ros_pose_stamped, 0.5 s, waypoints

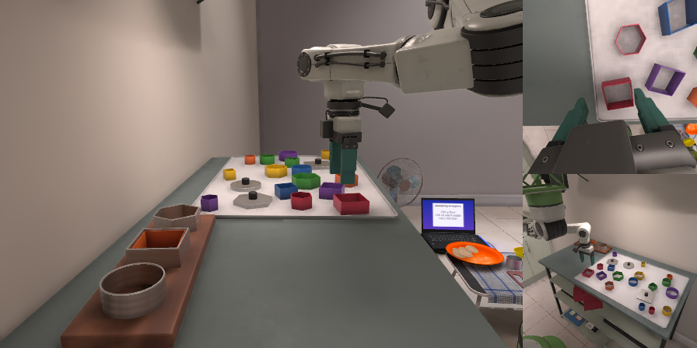R 550 100 94, 0 0 -100, 36 -93 0, 75. Base. Camera 487 877 289, 29 -93 -25, -96 -29 -3
pose: {position: {x: 0.5497, y: 0.0996, z: 0.0938}, orientation: {x: 0.983, y: 0.184, z: 0.002, w: 0.001}}
gripper: {position: 0.0753}
base: {forward: 0.0000, left: 0.0000, turn_left: 0.000}

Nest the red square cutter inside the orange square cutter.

pose: {position: {x: 0.5309, y: 0.0770, z: 0.0600}, orientation: {x: 0.982, y: 0.188, z: -0.002, w: -0.001}}
base: {forward: 0.0001, left: 0.0002, turn_left: 0.000}
